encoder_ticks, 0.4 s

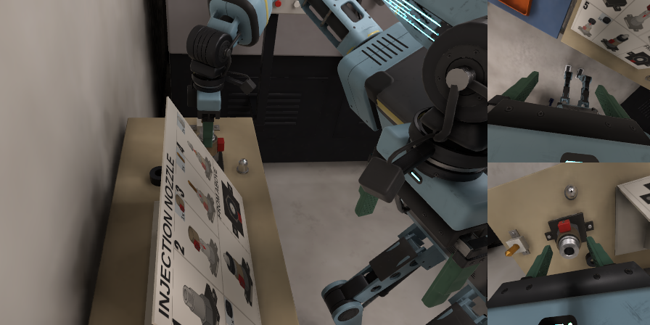R joints 0 126 26 115 -66 69 53, 452 -359 96, 1 0 -100, 26 97 0, 66. L joints 158 39 -86 105 127 -107 73, 397 171 311, 0 0 -100, 0 -100 0, 110. Torso joints 358. Base. Camera 663 355 636, -30 -70 -64, -94 34 7
2044,3478,2341,3352,1298,2832,2646,66,3846,2494,1072,3247,3492,825,2881,110,358,0,0,2048

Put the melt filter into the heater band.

2143,3345,2356,3290,1279,3021,2157,39,3846,2494,1072,3247,3491,825,2881,110,358,0,0,2048
